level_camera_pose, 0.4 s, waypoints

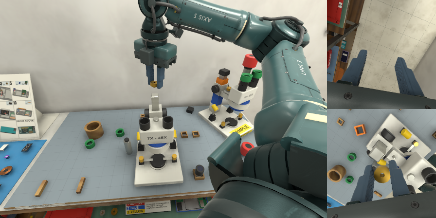R -26 212 414, -3 99 10, 83 8 -56, 25. L -411 336 -35, 0 100 1, 21 1 -98, 47. Base. Head -42 38. Camera 1332, 0 61 79, 100 0 0
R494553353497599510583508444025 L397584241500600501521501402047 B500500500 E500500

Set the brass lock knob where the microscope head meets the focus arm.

R494558347495598517600506496016
